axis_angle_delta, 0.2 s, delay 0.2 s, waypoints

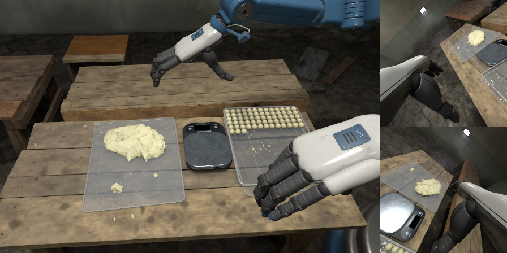R 781 -470 161, -2 0 -100, 100 4 -2, 136, tips 20 -52 149, 30 185 147, 5 185 148, -18 186 143, -44 180 115. L 602 -19 237, 0 0 -100, -100 0 0, 136, tips 21 16 175, 30 -149 177, 6 -149 178, -18 -150 173, -40 -147 146. Camera 842 261 694, -5 -71 -70, -100 6 1

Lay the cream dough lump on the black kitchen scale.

right position: 8.7 4.6 -2.3; rotation: -0.09 -0.40 -0.91 2.4; thumb: 0.1 -0.1 -0.1; index: 0.0 0.0 0.1; middle: 0.0 0.0 0.0; ring: 0.0 0.0 0.0; little: 0.0 0.0 0.0
left position: 0.0 0.0 0.0; rotation: -0.94 -0.32 -0.05 0.2
